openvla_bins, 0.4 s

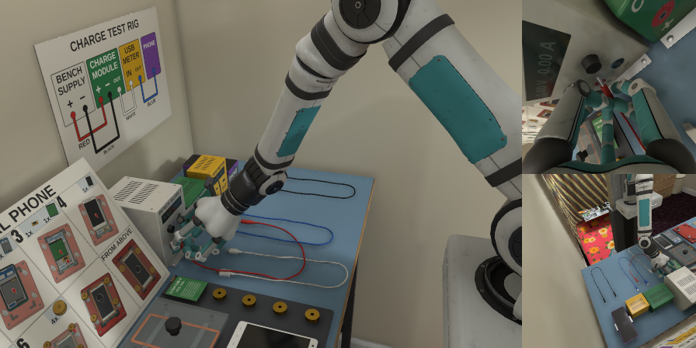R -166 160 956, -70 64 32, 63 76 -16, 0, tips 0 1 127, 18 -6 146, 8 8 132, -9 8 132, -18 -7 147. Base. Camera 647, -4 -87 -50

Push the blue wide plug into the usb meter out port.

136 129 125 128 127 129 0 128 128 128 128 128 128 128 128 128 128 128 128 128 128 128 128 128 128
